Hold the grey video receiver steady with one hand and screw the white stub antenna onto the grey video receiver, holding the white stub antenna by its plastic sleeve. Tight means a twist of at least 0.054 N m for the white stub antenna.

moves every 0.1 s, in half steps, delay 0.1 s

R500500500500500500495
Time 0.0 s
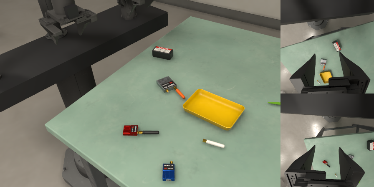C541 R442592425500600499576500565075 L493592461501600500576500565075

R510502495500496497500 L502506491499504499500
R525508488501492493488 L508516477496510499495
R553516472499484483500 L517534453490520496500
R585526453498474473486 L527554427487530493500
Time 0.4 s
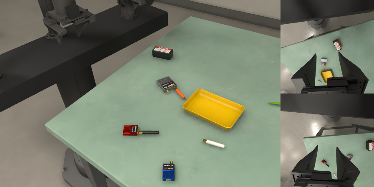C541 R445593423504600499573498568058 L494594458502600497579501561070

R609530435493468466500 L535570407483534489500
R623530420491462462489 L538580397481532488500
R628530412487460461500 L540586392480524487500
R629532407483460462497 L541592394480516487497
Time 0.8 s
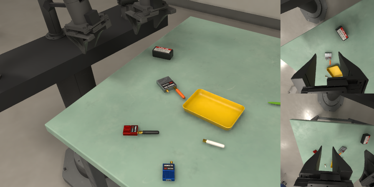C541 R464598411525597497556488582033 L500606442506599485588502547070

R627538407479460464500 L539594399480510487497
R625544409475460468500 L536594408480508487500
R620550412472460471500 L531584425483506489500
R618556413469460471500 L525570447488504492500
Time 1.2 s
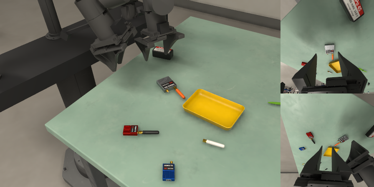C541 R484604396544589491533493594030 L507620425512595471590501543067

R617560412465460473500 L516550468
R617562412462462473500
R615562411458462475500
R612564408455462475500
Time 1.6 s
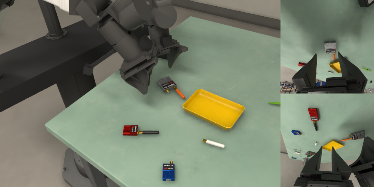C541 R504614381560579484510512599030 L508625421513594468591501542067

R607564405451464476500
R597564404448466477500
R577556416453472481500
R557544433461478486500
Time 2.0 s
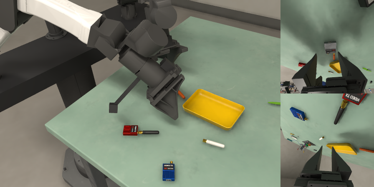C541 R520624366573564477494540592030 L508625421513594469591501542067

R538528456476486491500
hold
hold
hold
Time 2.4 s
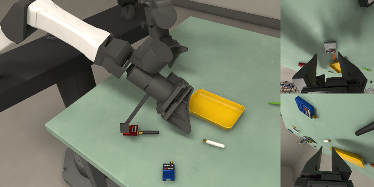C541 R524627361576559475490549587030 L508625421513594469591501542067

R504506493 L506510497500500497496
R494502492506504500500 L512506481497494497500
R480496489514510499500 L520502458491486498488
R452484491528522502500 L531492420481474496500
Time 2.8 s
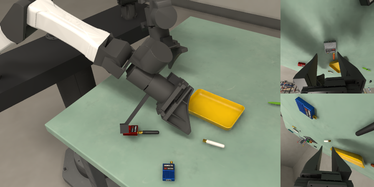C541 R523627360576560475493547588030 L509625419514594468590501544051

R425468493541532505500 L545478381470464497486
R404450498550542505500 L555468355460456499500
R395438501552546502500 L562466345455450499492
R388440506550550502500 L566476346452444502500
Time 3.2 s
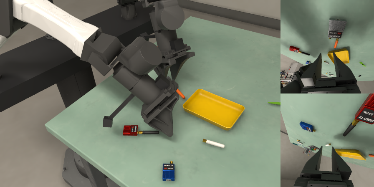C541 R511624359569568476509526596030 L515621400522587456580510560029

R384450510544550503500 L569490349451440503500
R399464512534542504500 L571512356451440506500
R420478510523532505500 L567528369451440506500
R451488506513520504500 L557532397459450506500
